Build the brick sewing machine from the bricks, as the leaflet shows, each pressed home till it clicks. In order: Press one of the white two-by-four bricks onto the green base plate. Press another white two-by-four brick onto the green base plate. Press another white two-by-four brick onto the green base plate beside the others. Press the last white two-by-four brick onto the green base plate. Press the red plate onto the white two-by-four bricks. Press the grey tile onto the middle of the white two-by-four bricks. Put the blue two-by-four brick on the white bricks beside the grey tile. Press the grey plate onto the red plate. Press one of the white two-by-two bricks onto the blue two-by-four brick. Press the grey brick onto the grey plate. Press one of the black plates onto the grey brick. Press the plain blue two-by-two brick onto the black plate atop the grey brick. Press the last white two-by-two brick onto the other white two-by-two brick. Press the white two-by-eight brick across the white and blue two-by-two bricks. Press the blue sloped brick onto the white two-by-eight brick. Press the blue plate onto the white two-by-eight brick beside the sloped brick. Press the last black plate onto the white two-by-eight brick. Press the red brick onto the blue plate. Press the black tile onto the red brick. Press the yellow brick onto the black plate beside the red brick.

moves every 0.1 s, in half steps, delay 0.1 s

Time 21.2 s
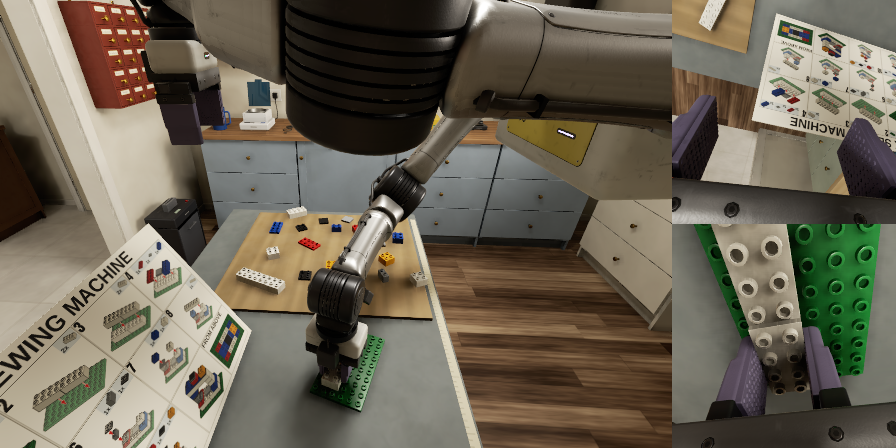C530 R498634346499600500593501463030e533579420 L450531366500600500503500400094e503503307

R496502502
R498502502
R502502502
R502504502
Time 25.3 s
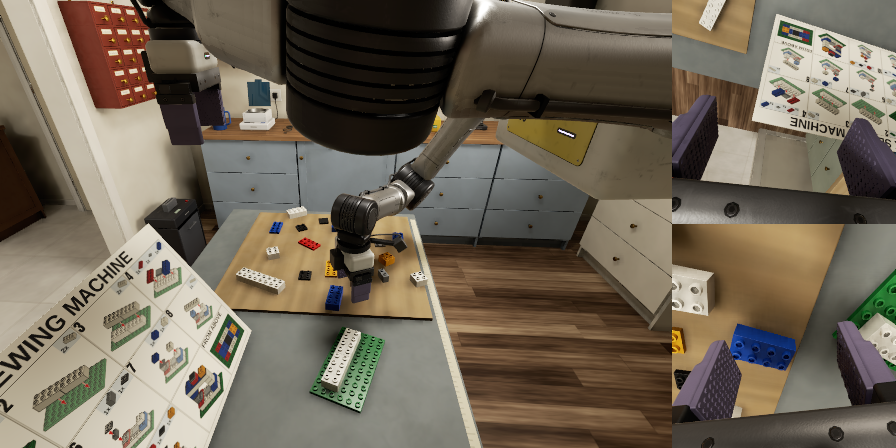C530 R507622391500600499531500405075e550592459 L450531366500600500503500400094e503503307

R514504563502536500500
R511506559500534500500
R511510557500528500500
R511512553500520500500
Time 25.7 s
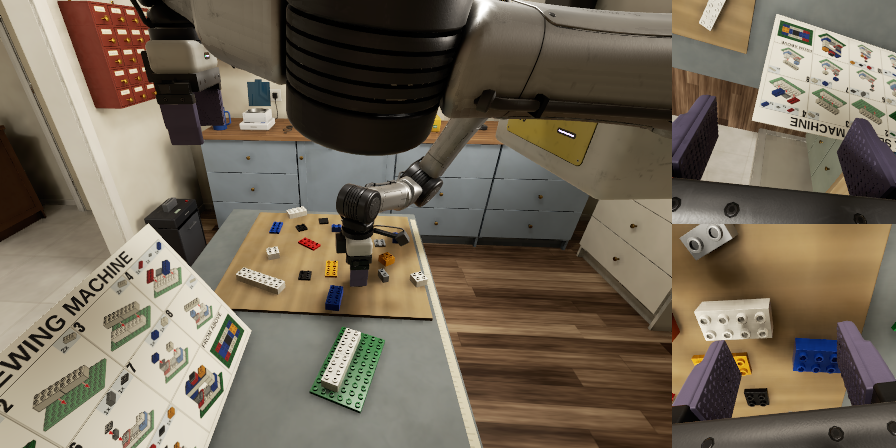C530 R510623404500600500505500400075e559593468 L450531366500600500503500400094e503503307

R509516541500512500500
R507516525
R503510512
R500504504
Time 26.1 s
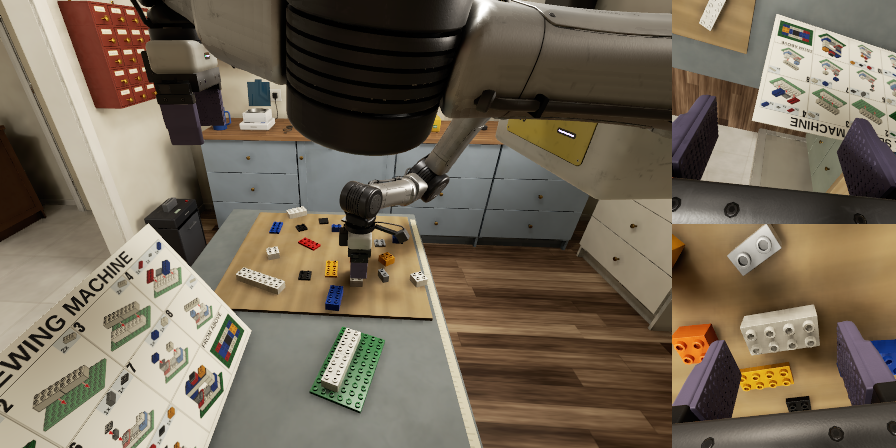C530 R512626413500600500495500400075e565593474 L450531366500600500503500400094e503503307

hold
hold
R500510500
R500520500
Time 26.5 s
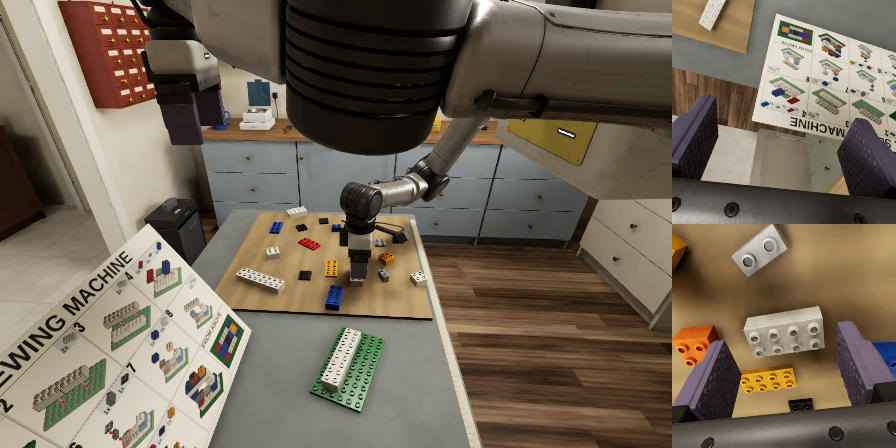C530 R512626414500600500495500400075e565593475 L450531366500600500503500400094e503503307

R502528500
R502530498
R500526500e500500502
R498518500500500500500
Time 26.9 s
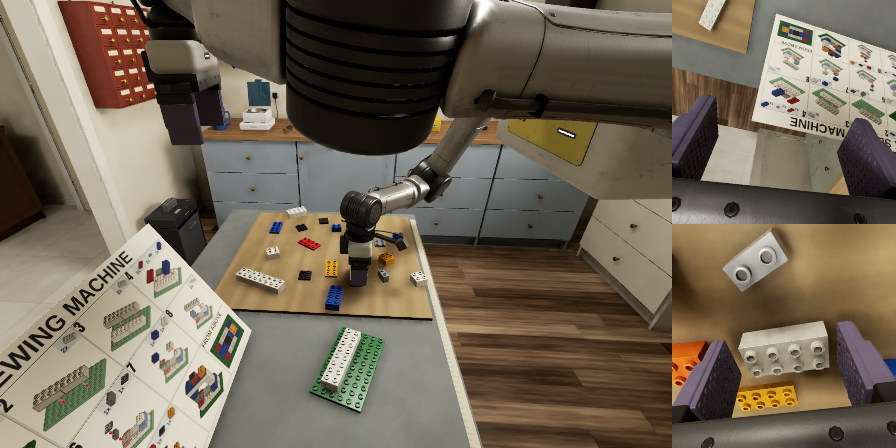C530 R512632413500600500495500400075e566593474 L450531366500600500503500400094e503503307

R498508502
hold
hold
R500500500500500500460
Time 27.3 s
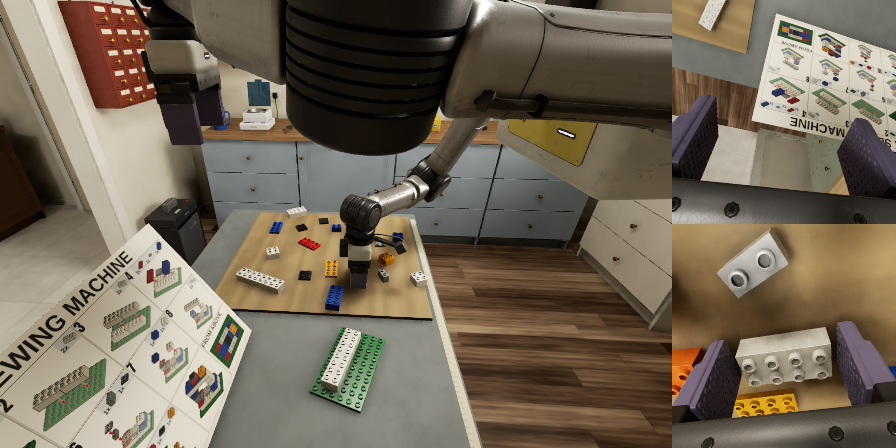C530 R512634414500600500495500400075e566593475 L450531366500600500503500400094e503503307

R500500500500500500460
R500500500500500500460
hold
R500500500500500500460
R500500500500500500460
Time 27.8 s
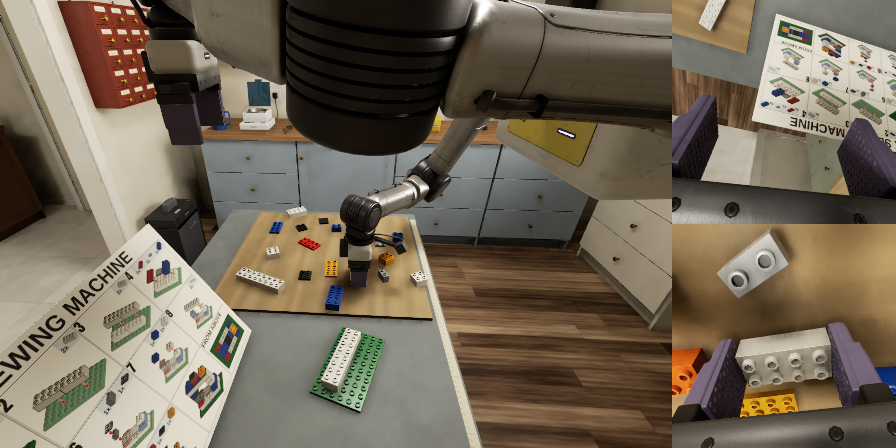C530 R512634414500600500495500400063e566593475 L450531366500600500503500400094e503503307

R500500500500500500490
R500500500500500500490
R500500500500500500490
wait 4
R501490488
R501478474500502500500
R500470448500508500500
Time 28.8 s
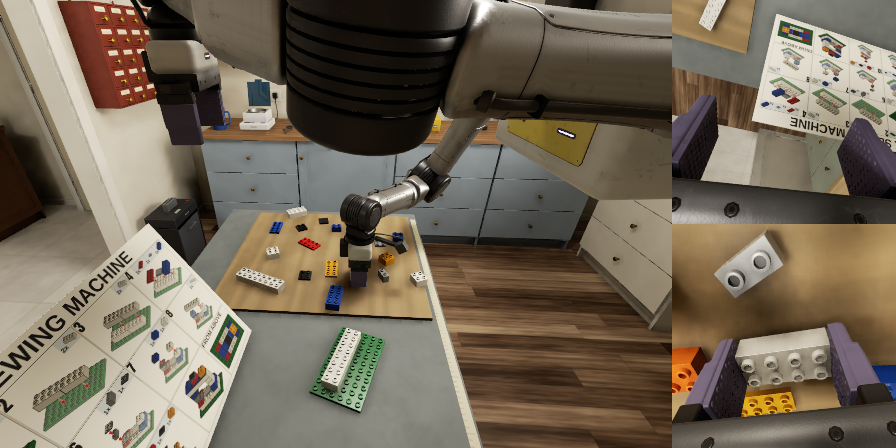C530 R512633412500600500495500400062e566593474 L450531366500600500503500400094e503503307

R499472426500514500500
R500474403500518500500
R501476393500520500500
R502480387500520500500
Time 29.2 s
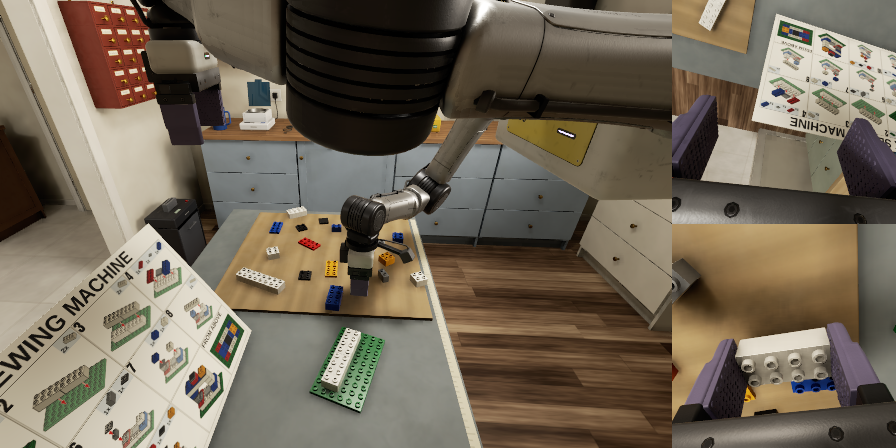C530 R512627395500600500484500401062e562596461 L450531366500600500503500400094e503503307

R502486387500520500500
R500492387500522500500e484496399
R501496393500520500500
R501502409500516502500
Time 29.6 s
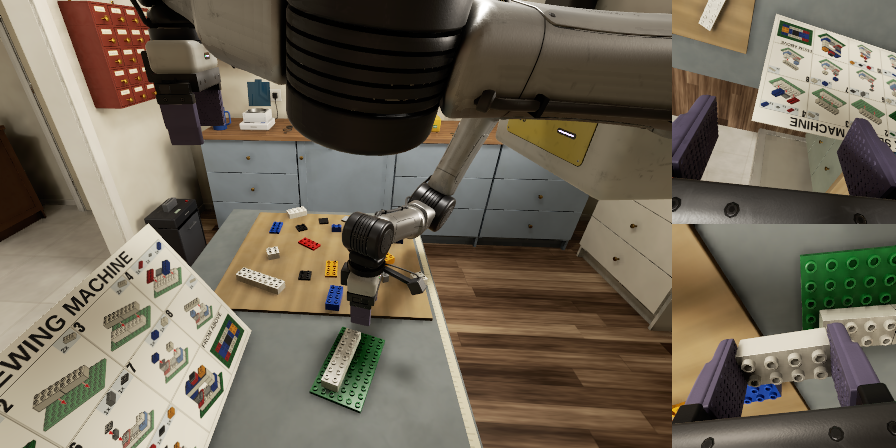C530 R513624372501600500469501405062e559597439 L450531366500600500503500400094e503503307

R501508425498512500500
R502514449498506500500
R501516472
R501510490
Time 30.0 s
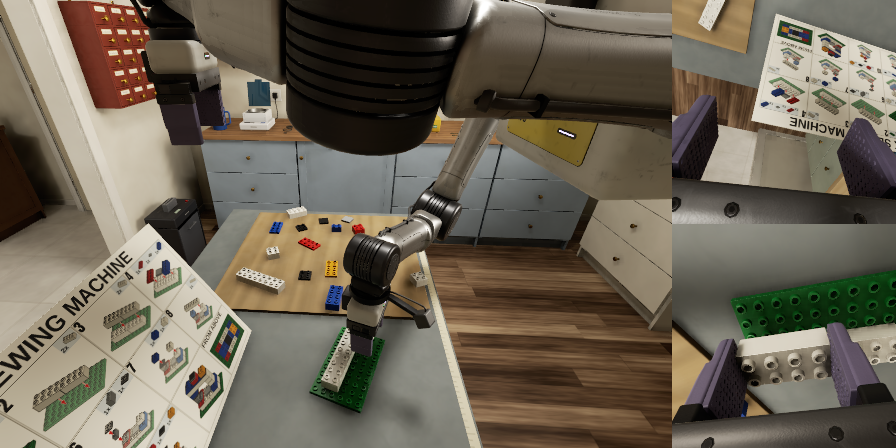C530 R513626357500600500462500407062e558595424 L450531366500600500503500400094e503503307

R500504498
hold
hold
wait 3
R500518500
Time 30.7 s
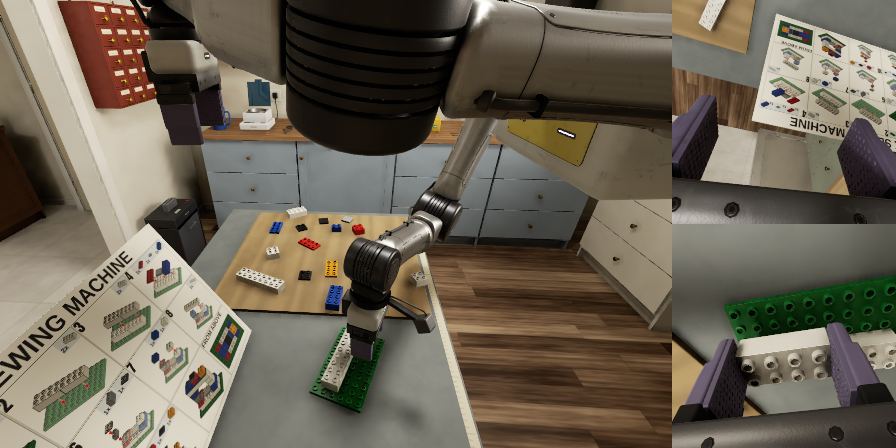C530 R513627357500600500462500407062e558595423 L450531366500600500503500400094e503503307

R500534500500502500500
R500534500
R498520500
R498512500
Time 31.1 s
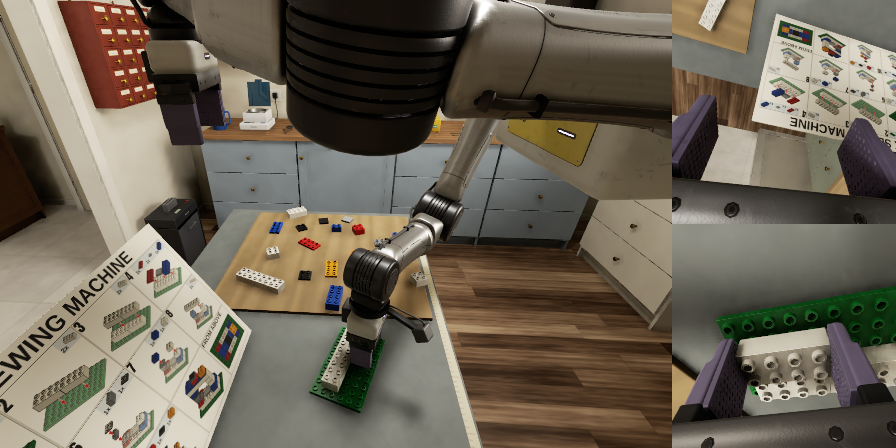C530 R513633357500600500462500408062e559595423 L450531366500600500503500400094e503503307

R498506502
hold
R502502504
R500502500
R498502496
